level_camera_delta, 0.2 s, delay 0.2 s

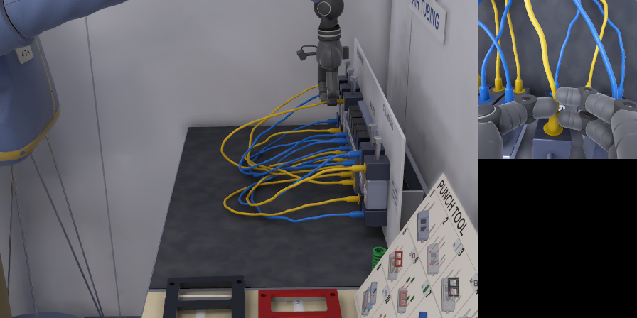R 226 655 1854, 4 100 0, 0 0 100, 0, tips 0 -12 158, 15 7 160, -15 11 159. Base. Camera 821, -1 40 92, 100 3 0

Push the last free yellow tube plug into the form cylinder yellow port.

R498499500500500501501t500506496i500494497m500495498 B500500500
